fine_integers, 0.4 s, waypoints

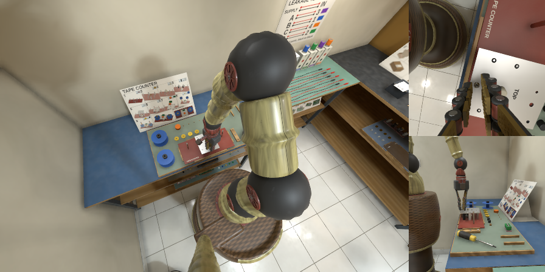R 355 -54 901, 0 0 -100, 98 19 0, 14. Camera 33 160 1728, 43 -23 -87, -47 -88 0
35536,-5438,90138,19932,24264,-79,1391

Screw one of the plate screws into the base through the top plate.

35736,-5211,90152,6347,30767,-1,1392
